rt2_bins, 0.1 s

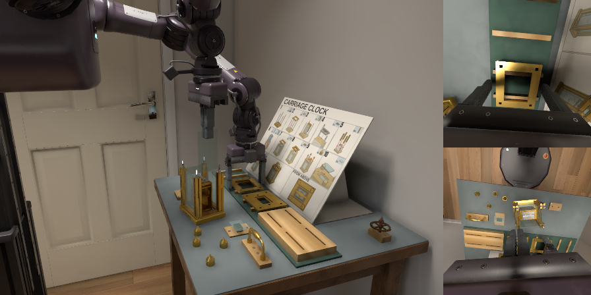R 368 -35 232, 0 0 -100, -22 97 0, 2. L 530 110 28, 0 -1 -100, 100 1 0, 98. Base. Camera 168 -739 411, 30 91 -28, 95 -32 0

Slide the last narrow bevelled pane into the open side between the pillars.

0 128 127 127 128 128 128 255 128 128 128 128 128 128 29 128 128 128
